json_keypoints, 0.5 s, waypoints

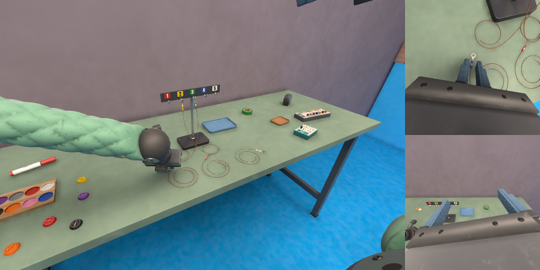R 496 -540 1376, 98 -6 -21, 0 -97 26, 110. L 654 -172 878, 50 -28 -82, -49 -87 0, 16. Camera 140 -47 1319, 76 -39 -52, -46 -89 0
{"right": {"points": [378.9, -533.2, 1401.3, 496.2, -477.3, 1359.6, 495.9, -602.9, 1393.2]}, "left": {"points": [593.2, -138.4, 975.6, 644.8, -188.0, 877.6, 662.3, -156.7, 877.6]}}

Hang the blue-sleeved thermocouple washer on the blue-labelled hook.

{"right": {"points": [378.1, -533.0, 1401.5, 495.5, -477.1, 1359.8, 495.2, -602.7, 1393.6]}, "left": {"points": [596.7, -142.2, 962.9, 648.7, -191.4, 864.9, 665.9, -160.0, 864.8]}}
